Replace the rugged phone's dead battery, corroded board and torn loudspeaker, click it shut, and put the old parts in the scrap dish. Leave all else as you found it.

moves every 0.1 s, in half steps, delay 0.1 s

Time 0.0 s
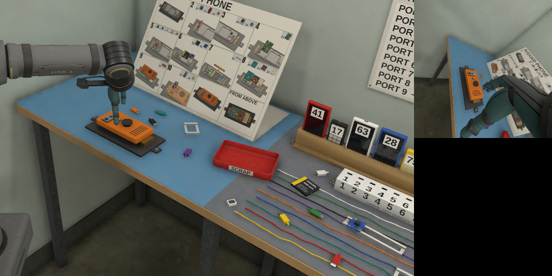C534 R454652495500600500492500600081t513490603i518589604m503590605e389605436

hold
B500500497
B501498488
B502497475
B502495463
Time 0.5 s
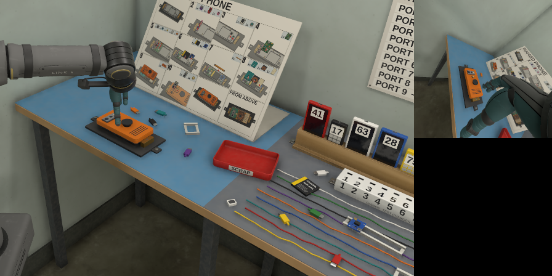C534 R458652493500600500496500600081t513490603i518589604m503590605e390605436

B503494452
R502500501 B503492443
B504491435
B504491429
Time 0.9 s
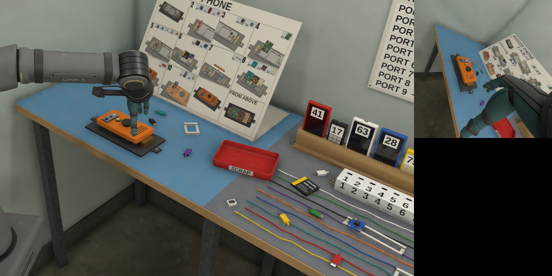C534 R472652480500600500512500599081t513490603i518589604m503590605e396605436

B504490425
B504490423
B504490423
B504490425
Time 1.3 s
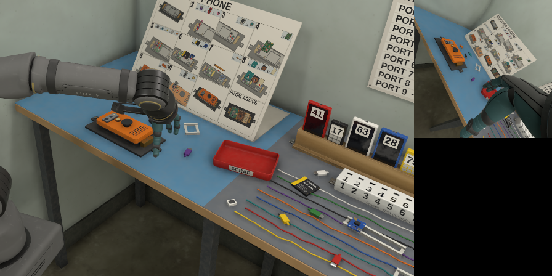C534 R489652460500600500535500594081t513490603i518589604m503590605e404605434

B504491430
B504492437
B503493445
B502494455
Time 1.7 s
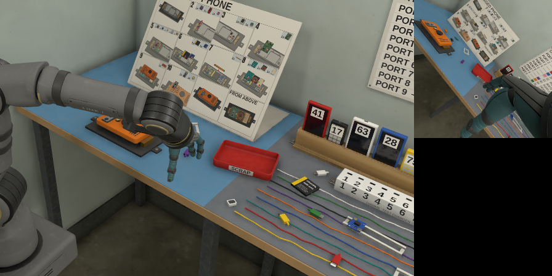C534 R499652440500600500552500585081t513490603i518589604m503590605e411605431

B502495466
B502497478
B501499490
hold
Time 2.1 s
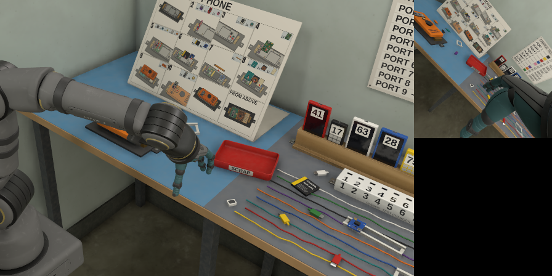C534 R501652432500600500558500581081t513490603i518589604m503590605e413605429

hold
hold
E501500
E515500
E543500
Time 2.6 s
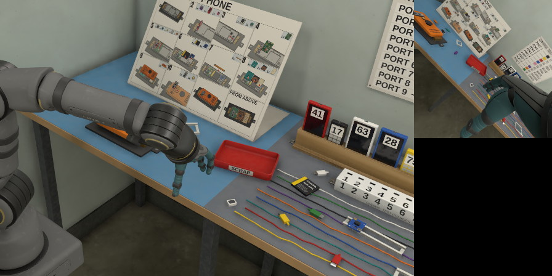C534 R501652432500600500558500581081t513490603i518589604m503590605e413605429

E577499
E607499
E625499
E627499
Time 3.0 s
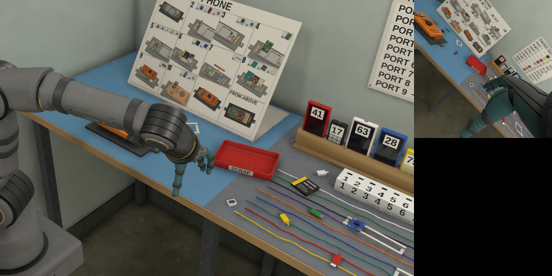C534 R501652432500600500558500581081t513490603i518589604m503590605e413605429

E613499
E585500
E550500
hold
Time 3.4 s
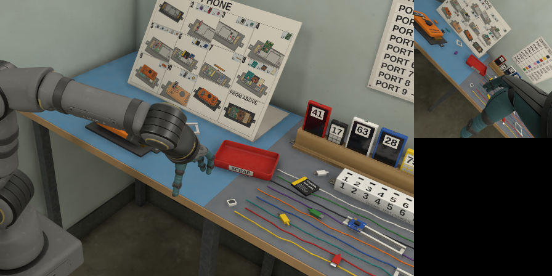C534 R501652432500600500558500581081t513490603i518589604m503590605e413605429

hold
hold
hold
hold
hold
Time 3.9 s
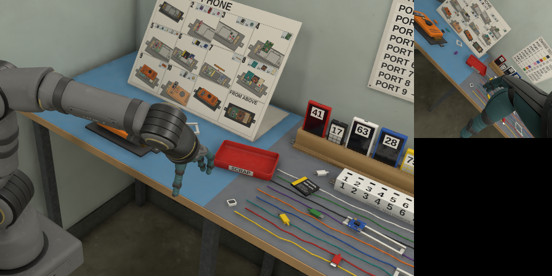C534 R501652432500600500558500581081t513490603i518589604m503590605e413605429

R494502515
R487506531
R475508554
R464512573
R457514592
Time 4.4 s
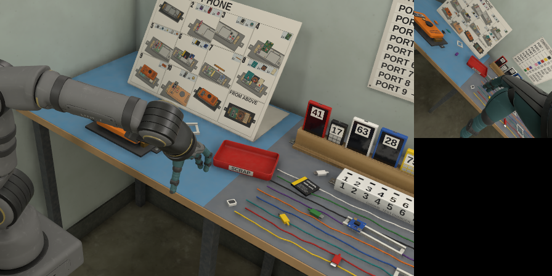C534 R498653438500600500558500581081t513490603i518589604m503590605e408605430

R450518606
R446520614
R443520616500498500500
R443520616
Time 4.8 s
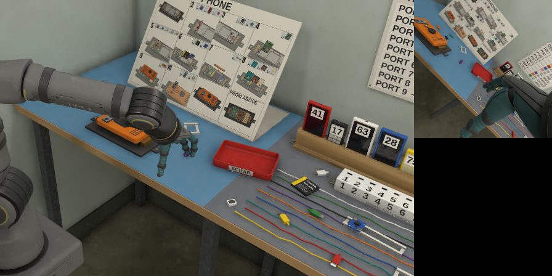C534 R490656456500600500558500581081t513490603i518589604m503590605e398605432

R443520616
R444520618
R443520619
R444520618
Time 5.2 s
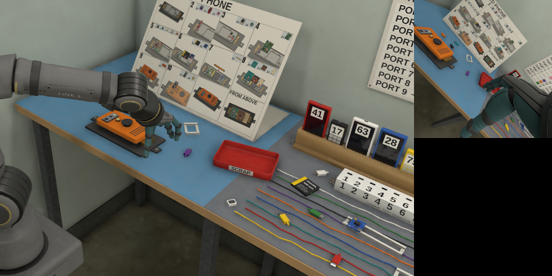C534 R480660476500600499558500582081t513490603i518589604m503590605e392605432

R443520616e489502512
R443520616
R443520616501498502500
R444520618
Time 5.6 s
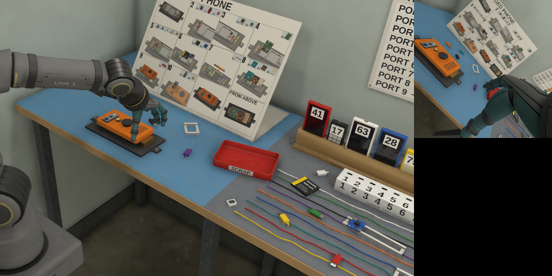C534 R470663496500600499558501582081t513490603i518589604m503590605e391606434

R444520618
R444520618
R444520618
R444520615
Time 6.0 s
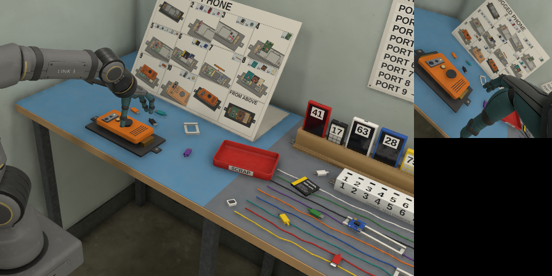C534 R460667517500600499557501582081t513490603i518589604m503590605e398605437

R447518613
R451514602
R462512586
R474518560
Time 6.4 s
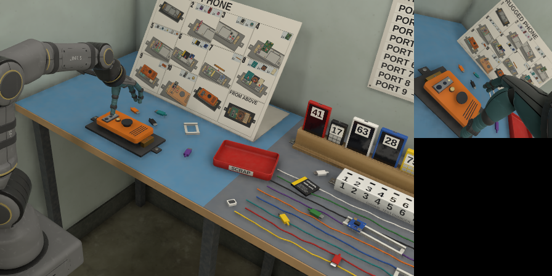C534 R451670535499600499557501582081t513490603i518589604m503590605e414606441

R486522537502500499500
R494518518
R499510506
hold
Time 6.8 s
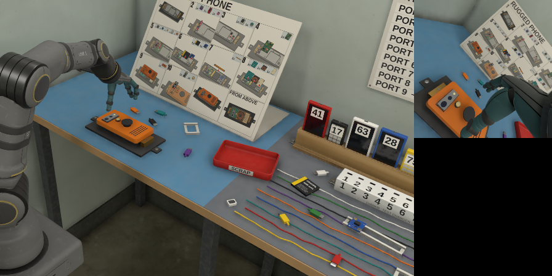C534 R448673542500600500557500582081t513490603i518589604m503590605e419608444

hold
hold
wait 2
R504498499
hold
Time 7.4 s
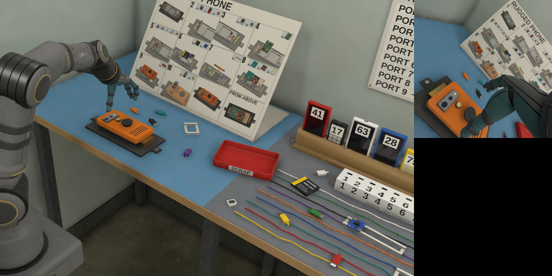C534 R448674542500600500557500582081t513490603i518589604m503590605e419607444

hold
hold
R503512497
R505528496
R507544496
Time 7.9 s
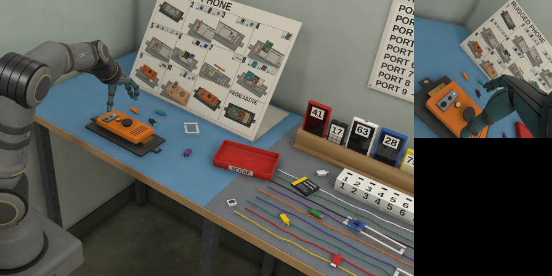C534 R448674541500600500557500582081t513490603i518589604m503590605e419608444

R509554495500502500500
R507558496
R507558496
R504550499
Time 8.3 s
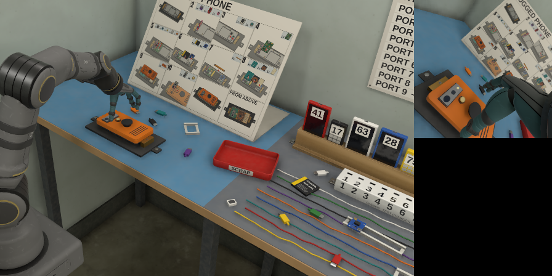C534 R450684541500600500558500582081t513490603i518589604m503590605e422609446

R502540499e516508510
R502528499
R502520499
hold
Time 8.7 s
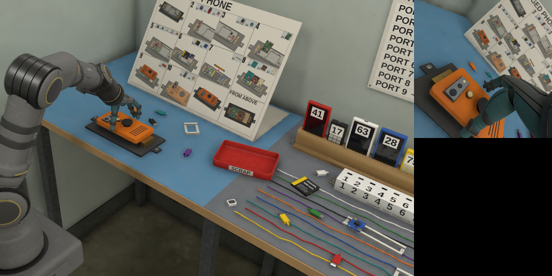C534 R450690540500600500558500582081t513490603i518589604m503590605e424610448

hold
hold
hold
Rt500505501i500495501m500495500
hold
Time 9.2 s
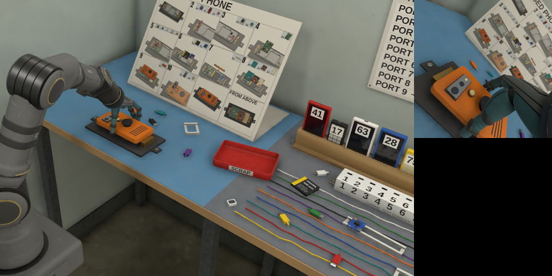C534 R450691540500600500558500582081t513491604i518588605m503589605e424610448

Ri500495501m500495500
Rt500506500i500499500m500495500
Rt500502500m500499500
Rt500511502i500492502m500497501
Rt500522502i499484502m500493500
Rt501531501i499479502m500489500
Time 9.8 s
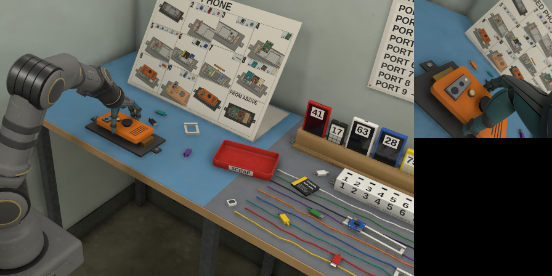C534 R450691540500600500558500582075t513496605i518584605m503584605e424610448

hold
Rt501530500
Ri500480501m500490500
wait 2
R500492500
R500484500
R502476499
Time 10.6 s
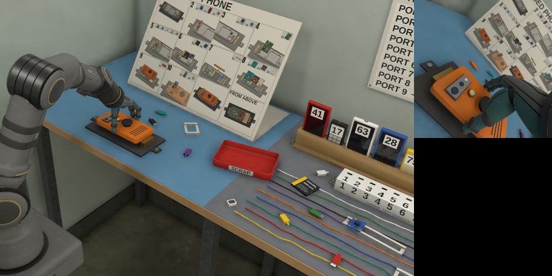C534 R450691540500600499558501582074t513497605i518583605m503584605e424610448

R503468497
R508462494
R514454489
R527456473
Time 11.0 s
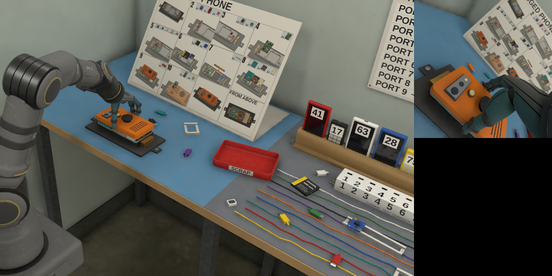C534 R451685540500600500558500582074t513497605i518583605m503584605e422609445

R540466460
R558480442
R571490429
R585496418
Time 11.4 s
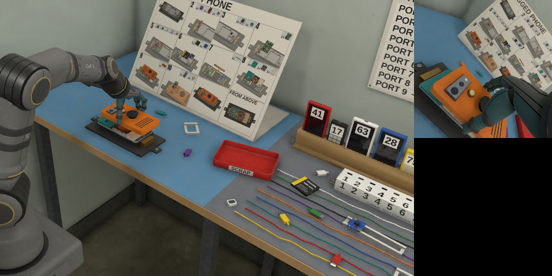C534 R458680533500600500558500582074t513497605i518583605m503584605e418607440

R590498411500502500500e489494468
R593500408
R593502406
R592504407
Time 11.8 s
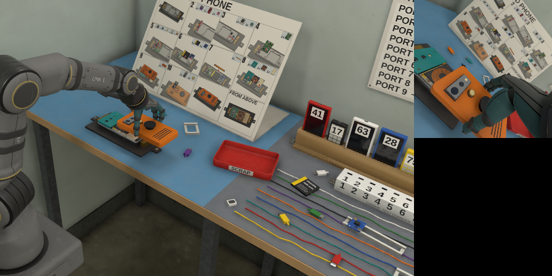C534 R473680518500600500558500581074t513497605i518583605m503584605e417606434

R588508412
R576524425
R562540437
R543558455
